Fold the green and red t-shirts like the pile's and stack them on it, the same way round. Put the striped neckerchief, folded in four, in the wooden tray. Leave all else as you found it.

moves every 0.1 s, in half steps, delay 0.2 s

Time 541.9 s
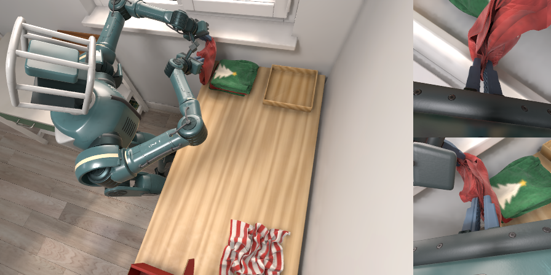C564 R464706445539558571582513444008e462668335 L474706475544583534410540518008e380660489

R545508488500502497500 L546506490505500503500
R542510488 L543510491504498505500
R540514489501502498500 L540514489
R541518487502502497500 L540518489503500502500
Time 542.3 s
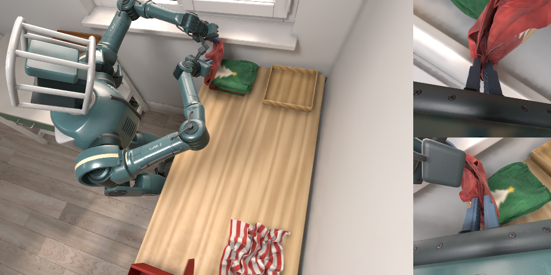C564 R473708442542557571582510443008e464668331 L483707472541583537409536519008e391659485

R540522489501502496500 L538522490505500503500
R538524490 L538522490504500505500
R537524492500502497500 L537524492504498505500
R536526491501502496500 L536526491504498505500
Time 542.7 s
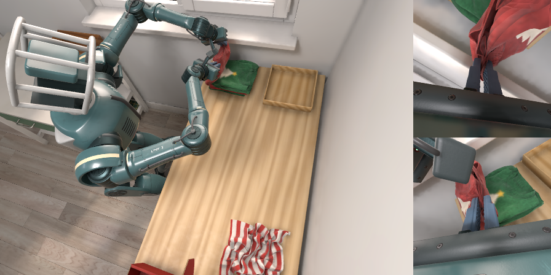C564 R482712440544556570581509442008e465671328 L492711470538584539408533519008e401659481

R534528490e502512490 L535528492
R536528491501502496500 L535528492502500504500
R535530492 L535530492504500505500
R532534493 L533532491504500505500
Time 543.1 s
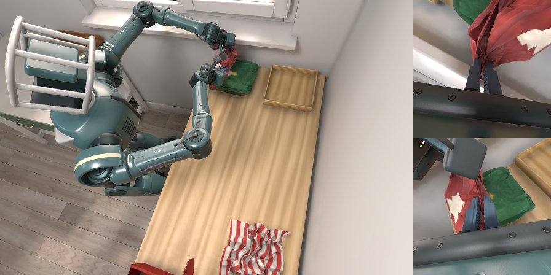C564 R490717438546555570581507442008e465674326 L499717468535584541406529519008e410661475

R533532491501502498500 L532532493505500503500
R530532492501502496500 L529530493505500503500
R530532492501502496500 L529532493
R529534493 L531532495502500504500
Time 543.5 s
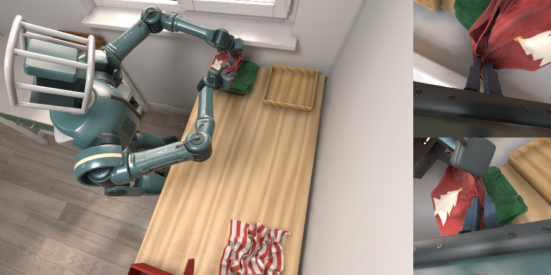C564 R496724436547554570581506441008e465679325 L506724466531584544405525519008e418664468

R529536493500502497500 L529536493504500505500
R526536494501502496500 L527534492
R522532493 L522532493503498502500
R516526494e499512502 L518526495
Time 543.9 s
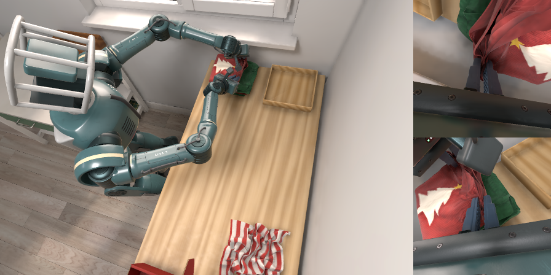C564 R503732435549552569580504440008e465684325 L512732464528584546404522519008e424669460

R512520496 L512520496502500501500
R509514497 L508514499
hold
hold
